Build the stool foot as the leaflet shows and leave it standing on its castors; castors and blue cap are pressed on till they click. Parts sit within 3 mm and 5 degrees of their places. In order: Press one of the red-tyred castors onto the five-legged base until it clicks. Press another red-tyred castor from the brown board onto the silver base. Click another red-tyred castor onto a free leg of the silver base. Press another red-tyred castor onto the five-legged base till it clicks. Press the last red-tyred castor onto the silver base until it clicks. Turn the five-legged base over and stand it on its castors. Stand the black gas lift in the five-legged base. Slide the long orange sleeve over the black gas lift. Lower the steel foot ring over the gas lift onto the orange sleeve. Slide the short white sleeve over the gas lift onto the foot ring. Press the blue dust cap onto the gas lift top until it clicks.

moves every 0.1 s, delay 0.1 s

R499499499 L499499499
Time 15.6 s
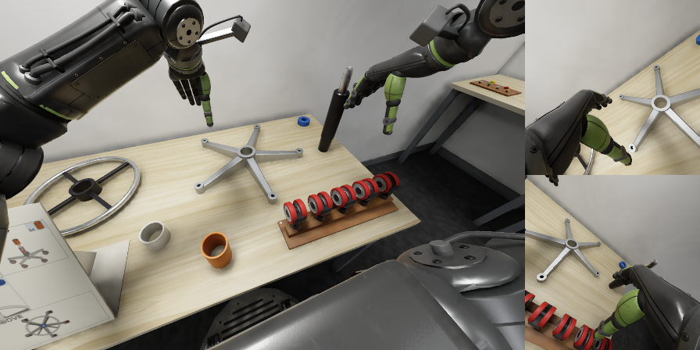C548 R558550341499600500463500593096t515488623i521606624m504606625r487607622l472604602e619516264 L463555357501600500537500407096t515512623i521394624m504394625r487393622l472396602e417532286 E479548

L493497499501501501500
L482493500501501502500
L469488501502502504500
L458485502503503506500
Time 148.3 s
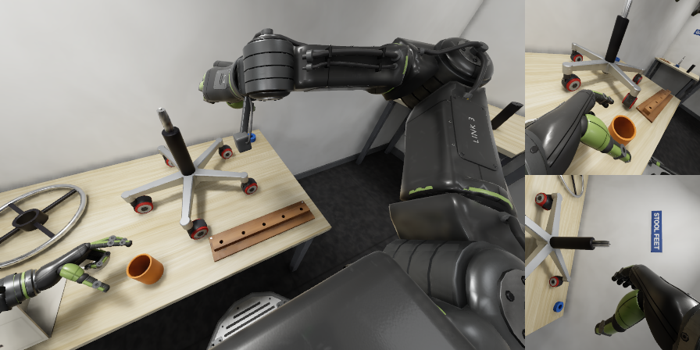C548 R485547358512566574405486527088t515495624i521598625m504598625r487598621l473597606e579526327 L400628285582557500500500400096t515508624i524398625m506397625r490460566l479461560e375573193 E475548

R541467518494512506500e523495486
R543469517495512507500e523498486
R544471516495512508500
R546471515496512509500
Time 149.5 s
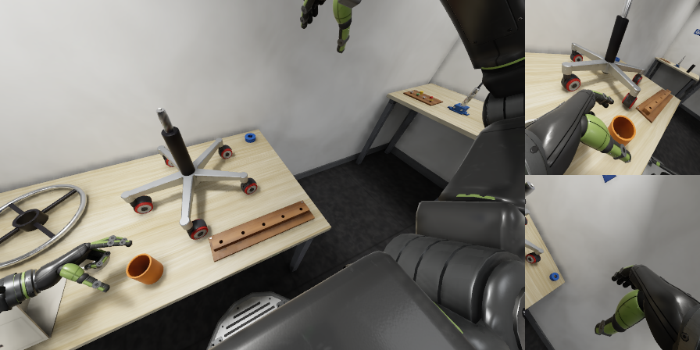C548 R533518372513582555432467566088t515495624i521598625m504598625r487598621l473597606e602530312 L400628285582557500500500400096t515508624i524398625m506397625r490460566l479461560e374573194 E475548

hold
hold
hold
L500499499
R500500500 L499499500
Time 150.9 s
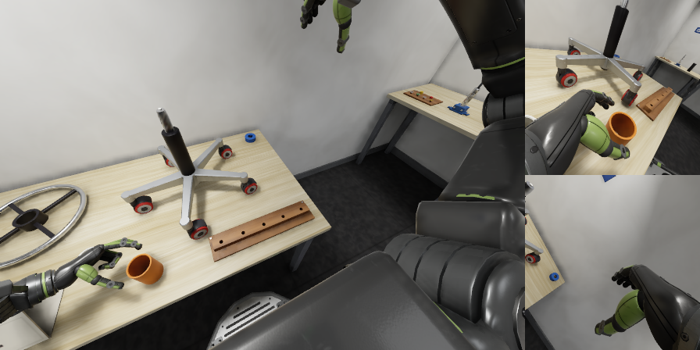C548 R533518372513582555432467566088t515495624i521598625m504598625r487598621l473597606e602530312 L406636286582557500500500400085t515503624i524403626m506403625r490460566l479461560e376578195 E475548

L515519500t500495501i500502500m500502500r500500499l500500499
L511514500t500502500i500500499m500501500r500500501
L506506500i500498499m500498500r500500501l500500501
hold
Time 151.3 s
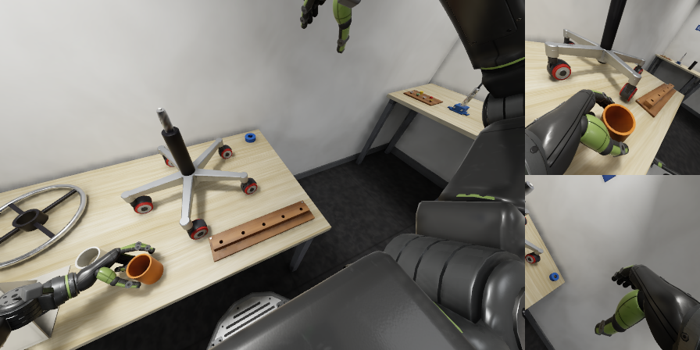C548 R533518372513582555432467566088t515495624i521598625m504598625r487598621l473597606e602530312 L410643286582557500500500400080t515500625i524405625m506405625r490460566l479461559e377582197 E475548

hold
Lt500497499i500506500m500505500
hold
L500499499t500497500i500506500m500505500
Lt500495500i500506500m500505500
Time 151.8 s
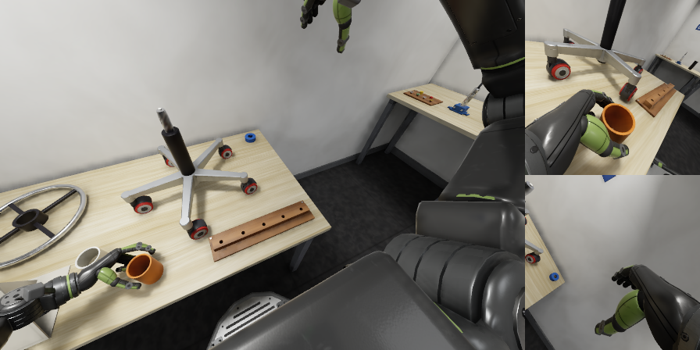C548 R533518372513582555432467566088t515495624i521598625m504598625r487598621l473597606e602530312 L411643286582557500500500400074t515499624i524410625m506409625r490460566l478461560e377582196 E475548

Lt500494500i500506500m500505500
Li500506500m500505500
Lt500495500i500506500m500505500
Lt500499500i500501500m500505500
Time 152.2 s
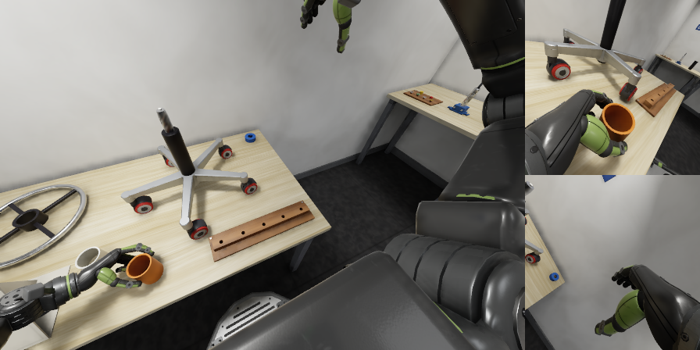C548 R533518372513582555432467566088t515495624i521598625m504598625r487598621l473597606e602530312 L410643286582557500500500400063t515494624i524416625m506414625r490460566l478461560e377582196 E475548

Lt500499500i500501500m500501500
Lt500488500i499505500m500504499r500500499l501500499
Lt501477498i499510499m500508498r500500497l501500497
Lt502471497i499513499m500512498
Li499513499r500500497
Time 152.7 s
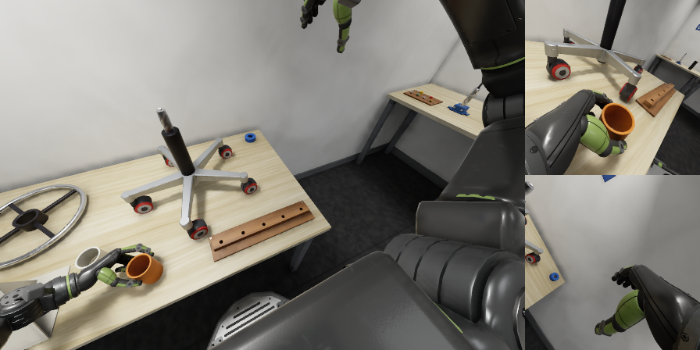C548 R533518372513582555432467566088t515495624i521598625m504598625r487598621l473597606e602530312 L410643286582557500500500400059t515491624i524417625m506416625r490460564l479461557e377582196 E475548

Lt502472496i499515499m500514498r500500497l500500498
Ll501500498
Lr500500497l501499498
Li499515498m499514497r500500497l500499498
L500493500
L500481500r500499497l500500498
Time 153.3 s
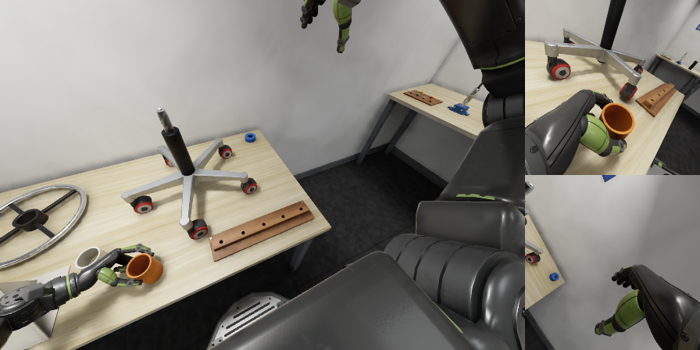C548 R533518372513582555432467566088t515495624i521598625m504598625r487598621l473597606e602530312 L410643286582557500500500400059t515491625i524418625m506416625r490460559l479460554e377582196 E475548

L501468506499500502500
L503458516499500505500l500499498
L505454523499500507500
L505453526499500507500r499499499
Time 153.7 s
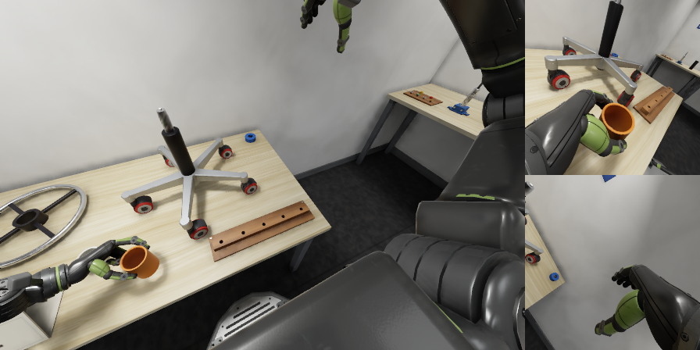C548 R533518372513582555432467566088t515495624i521598625m504598625r487598621l473597606e602530312 L411628291579561500500499400059t515491625i524418625m506416625r490459557l478459552e374574197 E475548

L504452526499500507500
L504451526500500506500
L505451526500500505500r500498499
L504452526500499505500e496490527
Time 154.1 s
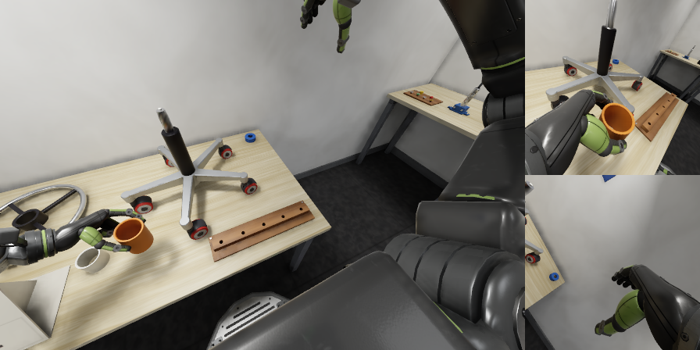C548 R533518372513582555432467566088t515495624i521598625m504598625r487598621l473597606e602530312 L412608303573569499500499400059t515491625i524418625m506416625r490458556l478459551e372570205 E475548

L504452527500498504500e496487527
Re501497498 L504453527500498504500e497488530
L504453527500498503500
L503453526500498502500
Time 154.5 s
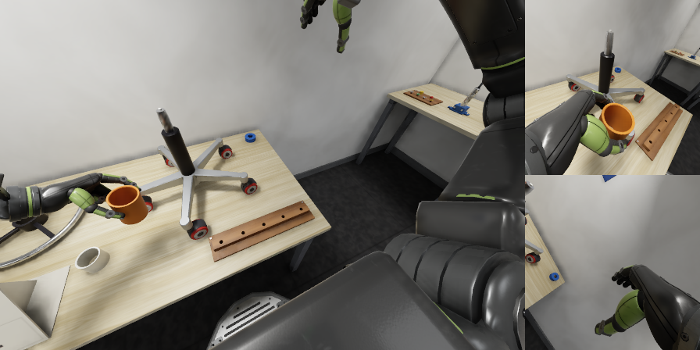C548 R533518372514582555432467566088t515495624i521598625m504598625r487598621l473597606e602530312 L414588315568573500503498400059t515491625i524418625m506416625r490457556l478459551e371565218 E475548

L503453527501497501500
L503453528501497501500
L503453528501497500500
L503454529501496499500
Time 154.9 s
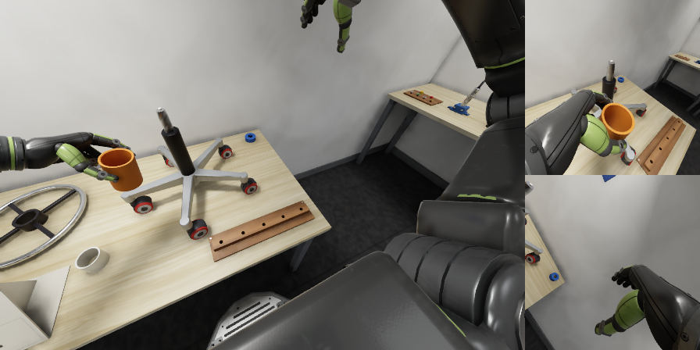C548 R533518372513582555432467566088t515495624i521598625m504598625r487598621l473597606e602530311 L415568328567574503506499400059t515491625i524418625m506416625r490457556l478459551e373559234 E475548

L503456530501495498500
L504457531502495497500e512478533
L504459533502495495500e515477532
L505462536502494494500
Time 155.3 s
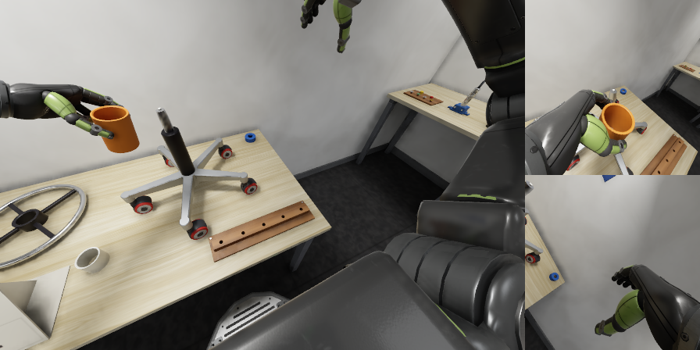C548 R533519372513582555432467566088t515495624i521598625m504598625r487598621l473597606e602530311 L417549342570571509513500401059t515491625i524418625m506416625r490457556l478459551e378550248 E475548

L507467539503494493500
L509474543503493492500
L510488542502493492500
L511504538502495493500
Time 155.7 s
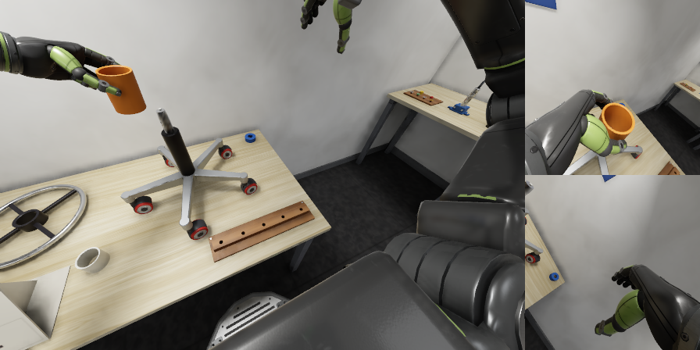C548 R533519372513582555432467566088t515495624i521598625m504598625r487598621l473597606e602530311 L420536360576562517522500402059t515491625i524418625m506416625r490457556l478459551e388544262 E475548

L508514527502497495500
L503515512501498497500
L499510500
hold
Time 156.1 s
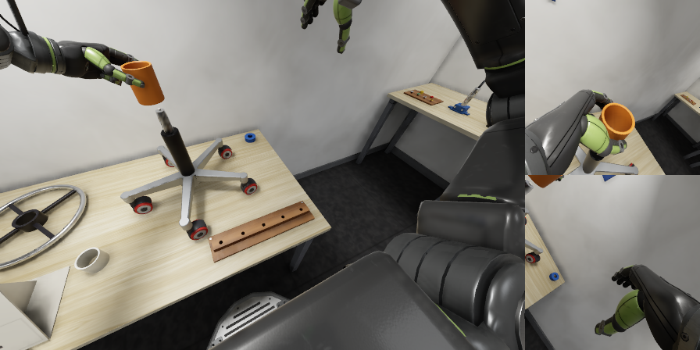C548 R533519372513582555432467566088t515495624i521598625m504598625r487598621l473597606e602530311 L423542370579557521526500403059t515491625i524418625m506416625r490457556l478459551e392547266 E475548

hold
hold
hold
L502510502
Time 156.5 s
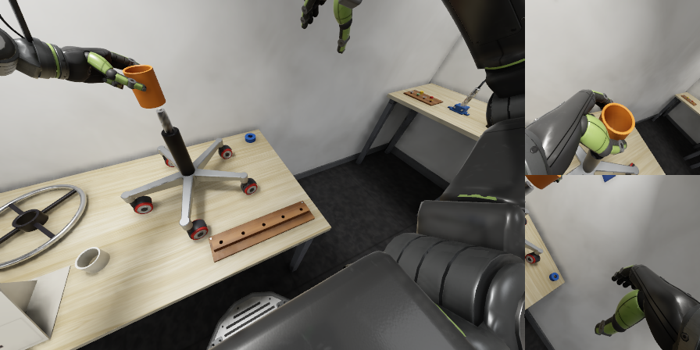C548 R533519372513582555432467566088t515495624i521598625m504598625r487598621l473597606e602530311 L423542370579557521526500403059t515491625i524418625m506416625r490457556l478459551e391548266 E475548

L504522504500500499500
L503532503e498517497
L501534500
L499536498
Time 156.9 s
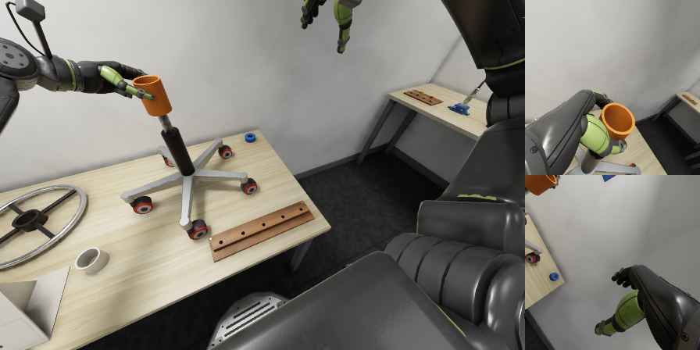C548 R533519372513582555432467566088t515495624i521598625m504598625r487598621l473597606e602530311 L424553372580557521526500403059t515491625i524418625m506416625r490457556l478459551e391554266 E475548

L499534498
L499526498
L500518499
L500520499
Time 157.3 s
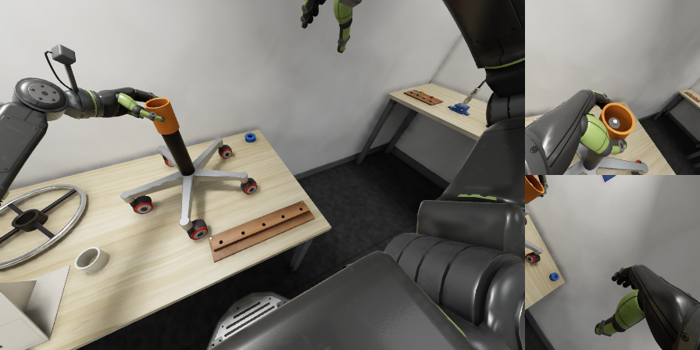C548 R533518372513582555432467566088t515495624i521598625m504598625r487598621l473597606e602530311 L424566371580557521526500403059t515491625i524418625m506416625r490457556l478459551e390561264 E475548

L500525499
L499533498
L499538498
L500541499e504520498
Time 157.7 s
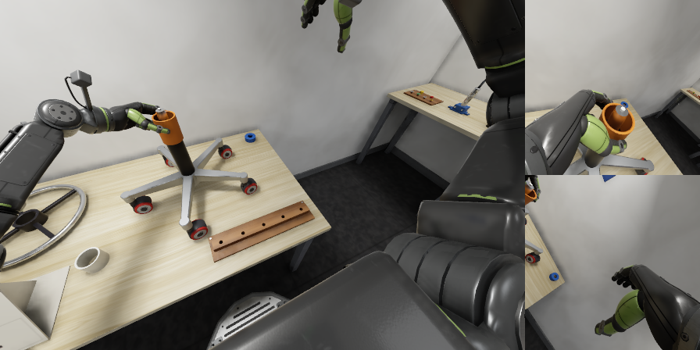C548 R533518372513582555432467566088t515495624i521598625m504598625r487598621l473597606e602530311 L424581371579557521526500403059t515491625i524418625m506416625r490457556l478459551e391569263 E475548

L500541499e505519498
L500541499e507520499
L500541499e509521500
L500541499e510520501
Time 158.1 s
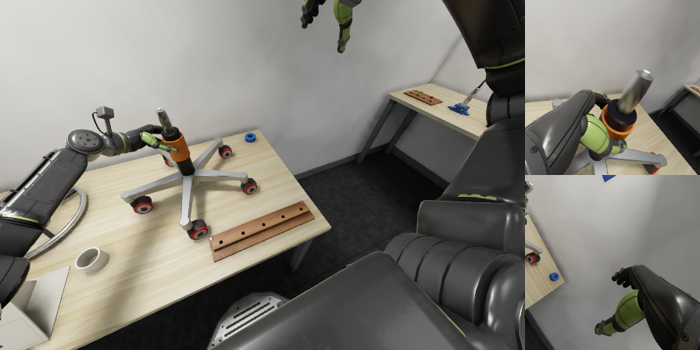C548 R533518372513582555432467566088t515495624i521598625m504598625r487598621l473597606e602530311 L424598372579557521526500403059t515491625i524418625m506416625r490457556l478459551e393578262 E475548

L500539499e511519501
L500529499e510514502
L499518499e507508502
L499508499e504503502
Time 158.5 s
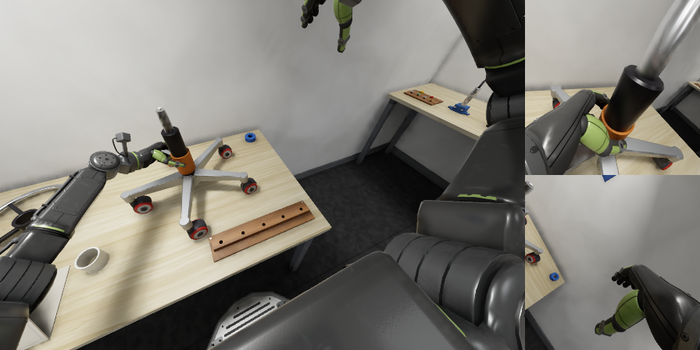C548 R533518372513582555432467566088t515495624i521598625m504598625r487598621l473597606e602530311 L424613371580557521526500403059t515491625i524418625m506417625r490457556l478459551e397584262 E475548

L500502499e502501502
L500500499500500500500e501500501
hold
hold
Lt501479498i499511499m500510499
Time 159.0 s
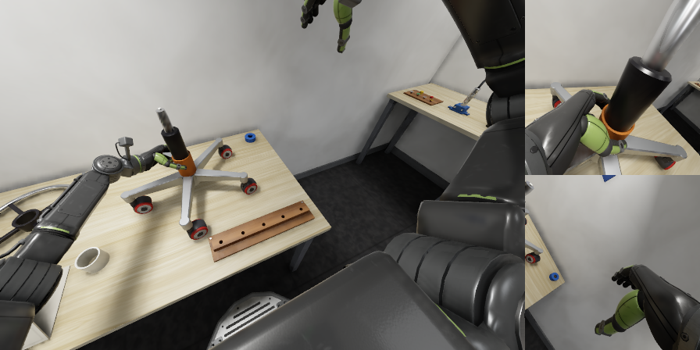C548 R533518372513582555432467566088t515495624i521598625m504598625r487598621l473597606e602530311 L424614372580557521526500403060t515492625i524418625m507416625r490457556l478459551e397584262 E475548

Lt500493500i500504500m500503500
Lt500501500i500499500m500499500
Lt500503500i500497500m500497500
L500500499t500504500i500495500m500495500
Lt499506500i500491500m500493500r500502504l500501502
Lt500504500i500494500m500495500l501502505
Lt500501500m500498500r500502507l500501504
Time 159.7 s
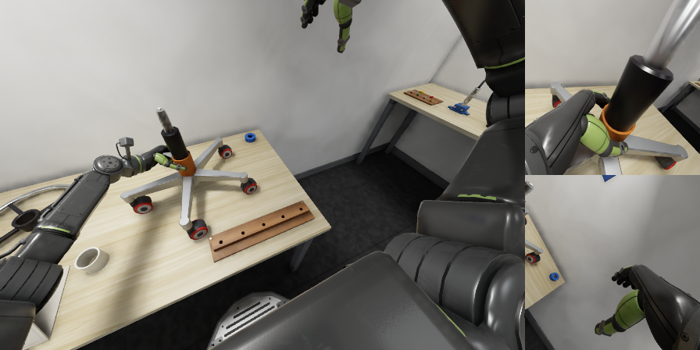C548 R533518372513582555432467566088t515495624i521598625m504598625r487598621l473597606e602530311 L424615372580557521526500403072t515498625i524410626m507410625r490458558l478459552e397584262 E475548

L499497498t500506500i499493500m500493500r500500504
L494491497t500510500i499491501m500489500r500500502l500500502
L487484495r500500502
L481476494i500495500r500500502
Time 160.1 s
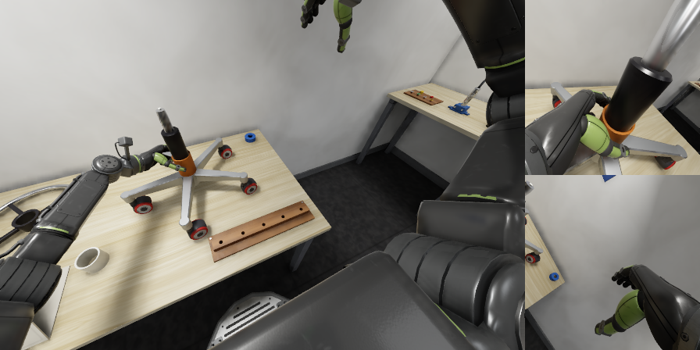C548 R533518372513582555432467566088t515495624i521598625m504598625r487598621l473597606e602530311 L422612371580557521526500403090t515506625i524400626m507401626r490459563l478460556e396583261 E475548

L477470493r500500502l500500502
L475467492r500500502
L475467490500500501500
L475467481499497507500r500501501l501500501
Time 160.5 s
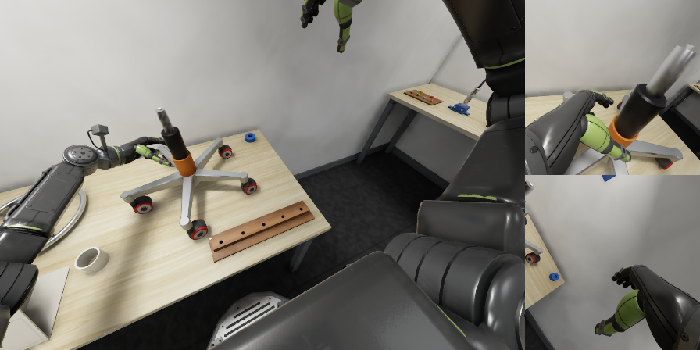C548 R533518372513582555432467566088t515495624i521598625m504598625r487598621l473597606e602530311 L413600368579557521526500403095t515508624i524398625m507398625r490459565l478460558e391577259 E475548

L474466471497494513500e469475469
L475467464497493516500e468470463
L476467462497492516500l500501501
L478468462497492516500
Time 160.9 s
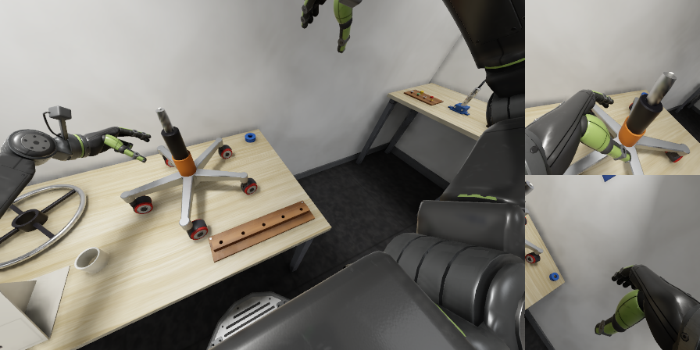C548 R533518372513582555432467566088t515495624i521598625m504598625r487598621l473597606e602530311 L401586356565572526535503406095t515508624i524398625m507398625r490460566l479460559e377565244 E475548

L480469462498492516500
L480468460499491516500
L481469459499491516500
L482469458499492516500
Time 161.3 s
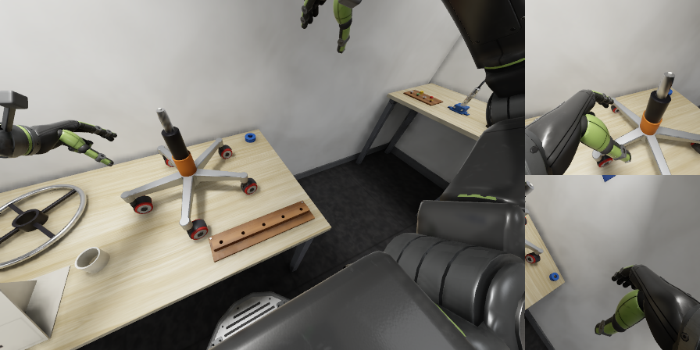C548 R533519372513582555432467566088t515495624i521598625m504598625r487598621l473597606e602530311 L391573340541586531546510412095t515508624i524398625m507398625r490460566l478461560e371556228 E475548

L484469458500492516500
L484469458500491516500
L485470458500491516500
L485470458500492516500
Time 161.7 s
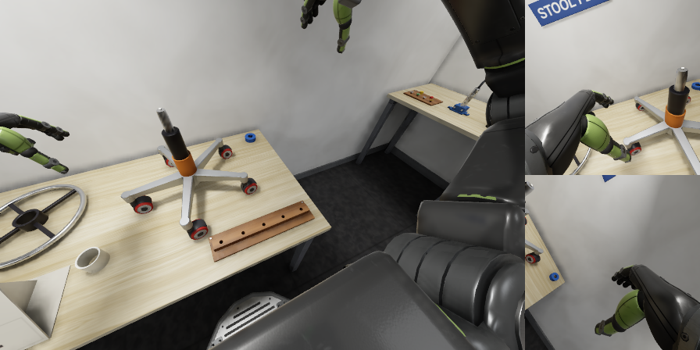C548 R533518372513582555432467566088t515495624i521598625m504598625r487598621l473597606e602530312 L382560322515592535554523419095t515508624i524398625m507398625r490460566l478461560e369550215 E475548

L485471458500493516500
L484470458500493517500
L484471461499493516500
L486476469499494513500
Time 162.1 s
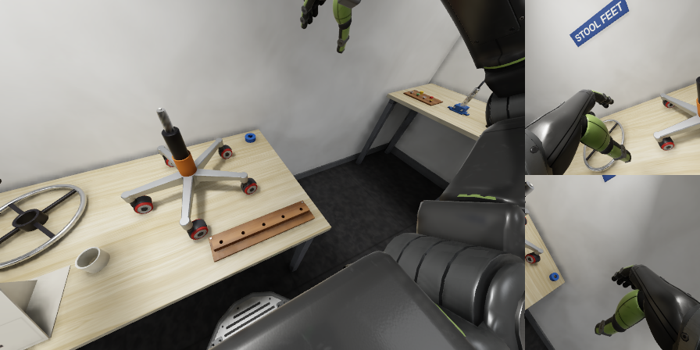C548 R533518372513582555432467566088t515495624i521598625m504598625r487598621l473597606e602530312 L375547304487592536555537425095t515508624i524398625m507398625r490460566l478461560e370547204 E475548

L489482478499496510500
L494490489499498505500
L499496497
hold
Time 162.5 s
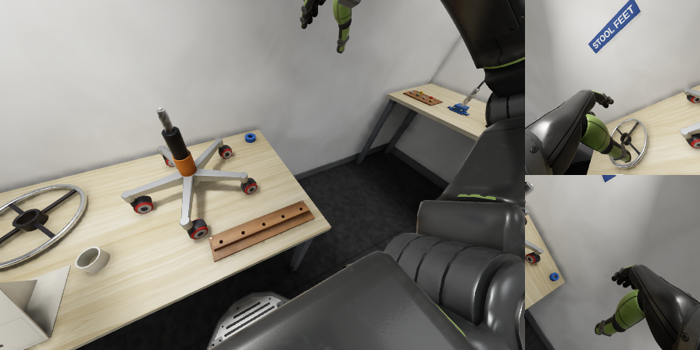C548 R533518372513582555432467566088t515495624i521598625m504598625r487598621l473597606e602530312 L370541296475590534555543428095t515508624i524398625m507398625r490460566l478461560e370546201 E475548

hold
hold
hold
B500501500
B501506501
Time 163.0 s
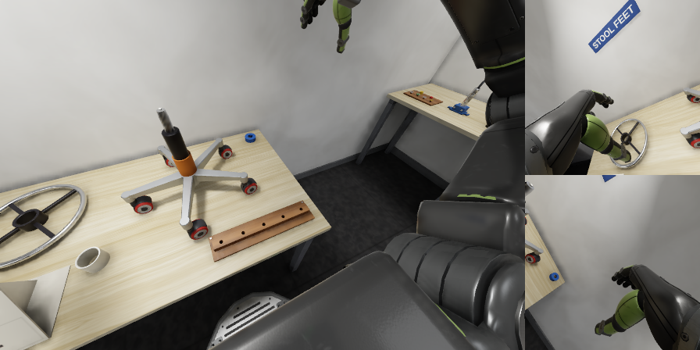C548 R533518372513582555432467566088t515495624i521598625m504598625r487598621l473597606e602530312 L370541297475591534555542428095t515508624i524398625m507398625r490460566l478461560e370546201 E475548

B503513502
L497500498500500500500 B505520503
L495501498 B507526503
B509533504
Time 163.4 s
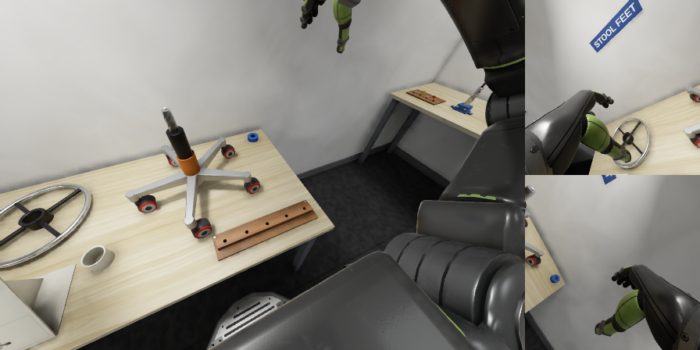C548 R533519372513582555432467566088t515495624i521598625m504598625r487598621l473597606e599529311 L370541296474591534555542428095t515508624i524398625m507398625r490460566l478461560e367546200 E475548

B510538505
B511544506
B512549507
B513553508
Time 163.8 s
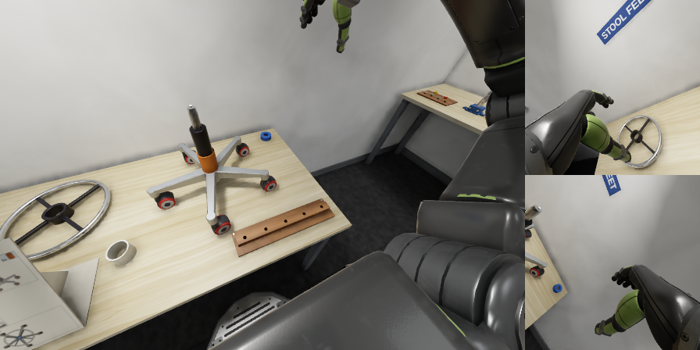C548 R533519372513582555432467566088t515495624i521598625m504598625r487598621l473597606e599530311 L370541296474591534555542428095t515508624i524398625m507398625r490460566l478461560e367546199 E475548

B514557508
B515560508
B516563509
B516565509
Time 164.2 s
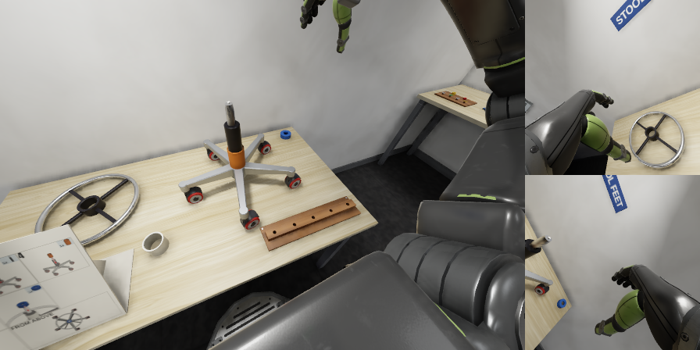C548 R533519372513582555432467566088t515495624i521598625m504598625r487598621l473597606e602530312 L370541296475591534555542428095t515508624i524398625m507398625r490460566l478461560e370546201 E475548

B517567509
B517568509
B517567509
B517567509
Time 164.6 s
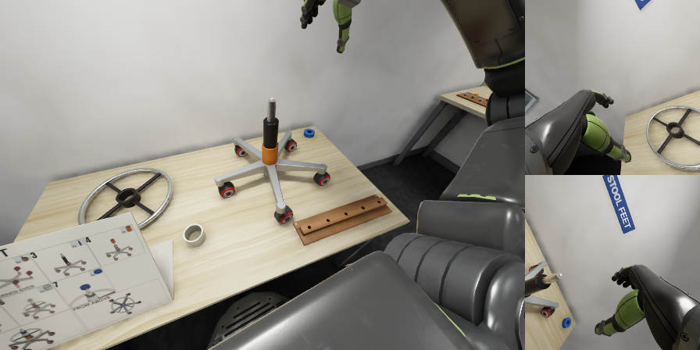C548 R533519372513582555432467566088t515495624i521598625m504598625r487598621l473597606e598530311 L370541296475591534555542428095t515508624i524398625m507398625r490460566l478461560e367546199 E475548

B516565509
B515562509
B515561509
B515558508
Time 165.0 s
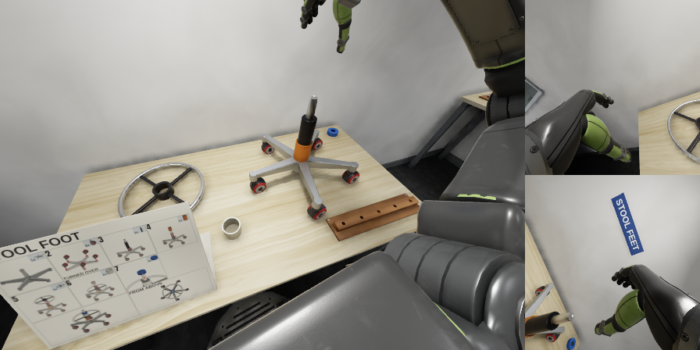C548 R533518372513582555432467566088t515495624i521598625m504598625r487598621l473597606e602530312 L370541296475591534555542428095t515508624i524398625m507398625r490460566l478461560e370546201 E475548

B513554507
B512548507
B511544506
B510539505
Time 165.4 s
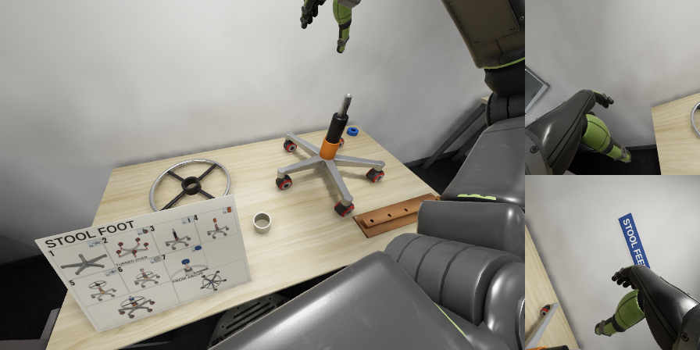C548 R533518372514582555432467566088t515495624i521598625m504598625r487598621l473597606e601530312 L370541296475591534555542428095t515508624i524398625m507398625r490460566l478461560e369546200 E475548

B508532504
B507526504
B505520503
L503498500 B503514502
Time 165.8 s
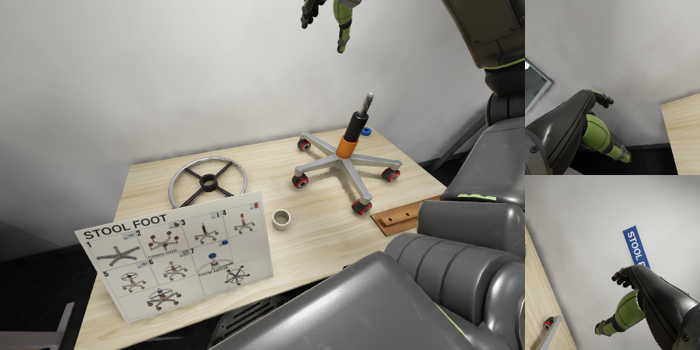C548 R533518372514582555432467566088t515495624i521598625m504598625r487598621l473597606e603530312 L370541297475591534555542428095t515508624i524398625m507398625r490460566l478461560e371546201 E475548

B502507501
hold
hold
hold
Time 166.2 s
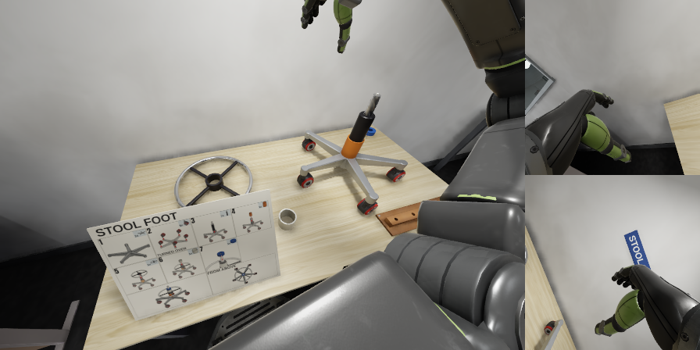C548 R533518372513582555432467566088t515495624i521598625m504598625r487598621l473597606e603530312 L371541297475591534555542428095t515508624i524398625m507398625r490460566l478461560e371546201 E475548

hold
hold
hold
Rt500499500i501501500m500501500r500498500
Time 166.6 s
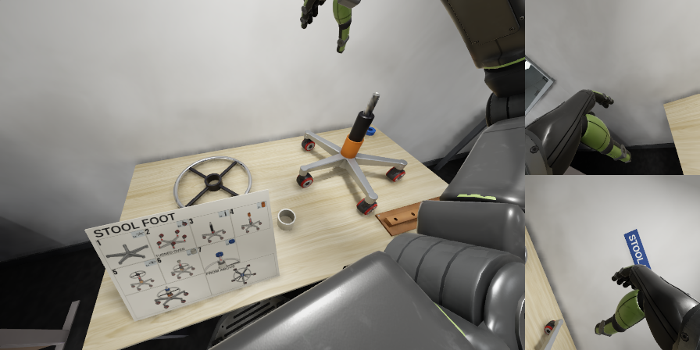C548 R533518372513582555432467566088t515495624i521598625m504598625r487598621l473597606e602530312 L370541297475591534555542428095t515508624i524398625m507398625r490460566l478461560e370546201 E475548

Rt500497500i502504500m501503500r500478498l500492503
Rt500494499i502506499m502506500r501450479l503465501
Rt500494499i502506499m502507500r502447454l507444478
Rr502467450l506453455
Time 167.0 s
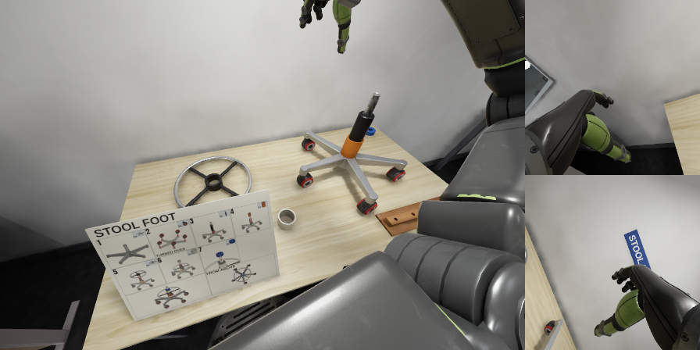C548 R533518372513582555432467566096t515491624i523603625m505602625r488560611l474573611e602530312 L370541296475591534555542428095t515508624i524398625m507398625r490460566l478461560e370546201 E475548

Rr502490467l503479456
Rr501499488l500498474
Rr500501497l500501493
R499501500t500501500i500497501m500499500r500501498l500501496
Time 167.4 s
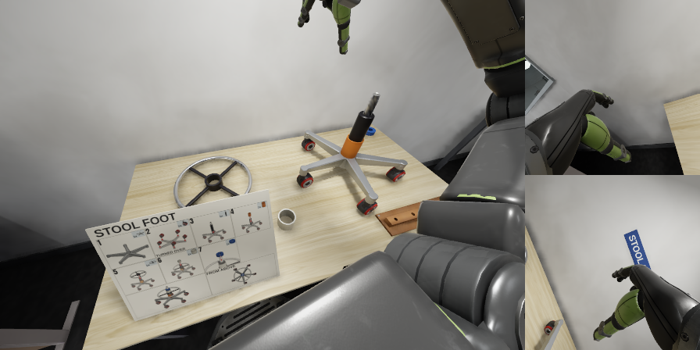C548 R533518372513582555432467566096t515488623i524606624m506606625r490540567l479538562e602530312 L370541296475591534555542428095t515508624i524398625m507398625r490460566l478461560e370546201 E475548

R493510501497501502500t500502501i500498501l501500498
R486522503494502503500r500500499
R478533505491504505500l500500499
R473540506490505507500
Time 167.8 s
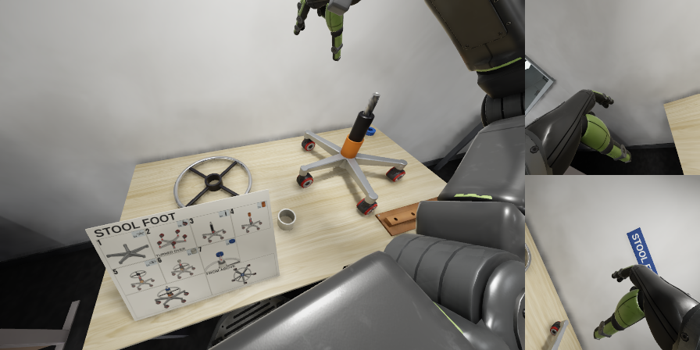C548 R529525373512586550435469569096t515490624i523604625m506605625r490541566l479538560e600531314 L370541297475591534555542428095t515508624i524398625m507398625r490460566l478461560e370546201 E475548

R470543506490505508500
R471543505490504509500
R471543504490504510500e491508510
R471544504491504511500e489507510
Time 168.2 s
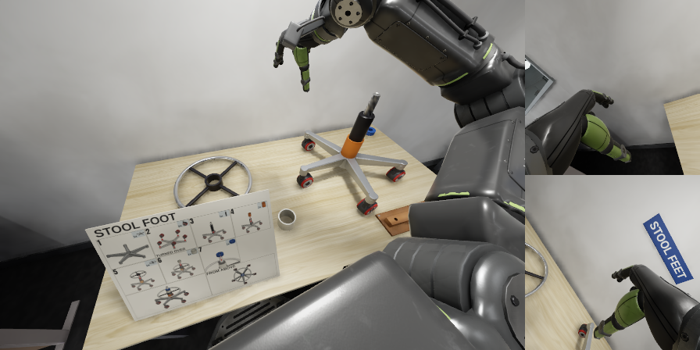C548 R516545375504594535444473578096t515490624i523604625m506605625r490540566l478539559e595534319 L370541296475591534555542428095t515508624i524398625m507398625r490460566l478461560e370546201 E475548

R472543503491505512500e490510510
R471543502491505512500e489512511
R471542502492505513500e490514510
R471543502492505513500
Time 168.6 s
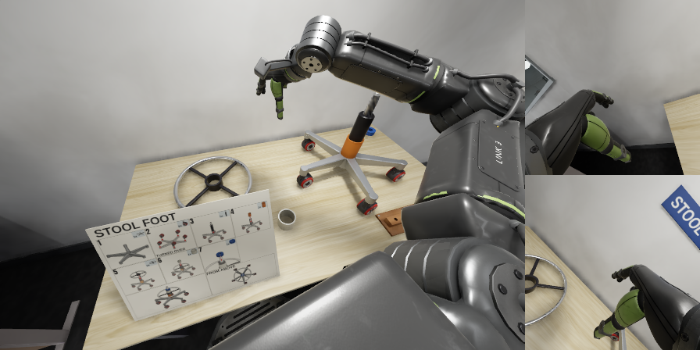C548 R502564377489597521454476586096t515490624i523604625m506605625r490540566l478539559e590539324 L370541297475591534555542428095t515508624i524398625m507398625r490460566l478461560e370546201 E475548

R472543501492505514500
R471543501493505514500
R471544500493505514500
R471544500493505515500e485522509
